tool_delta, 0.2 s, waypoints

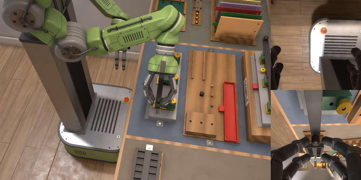R 70 743 463, -11 75 -66, 99 0 -16, 22, tips 18 -19 146, 18 19 146, -18 19 147, -18 -19 147. L -74 1090 955, 0 100 0, -16 0 -99, 126, tips 18 74 147, 18 -74 147, -18 -74 147, -18 74 147. Base. Camera 1692, -1 83 56, 100 1 0

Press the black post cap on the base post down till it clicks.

R500500500500501500499t500500500i500500500m500500500r500500499 L500500500 B500500500
